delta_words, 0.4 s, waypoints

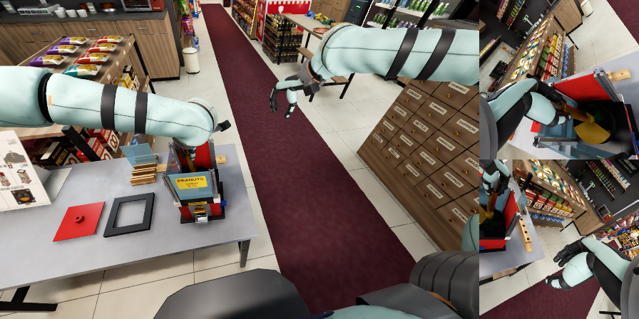R 122 288 436, 0 100 0, -67 0 74, 29, tips 12 18 105, 18 60 106, 3 60 105. L -144 382 347, 1 100 0, 73 -1 -68, 12, tips 13 -26 105, 18 -52 105, 3 -49 105. Base. Head -12 45. Camera 670, 1 75 66, 100 -1 0

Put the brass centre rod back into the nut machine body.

R right 0 open 1t500500500i500501500m500500500 L down 6 close 12t502485495i499513495m500501499 B500500500 E501500
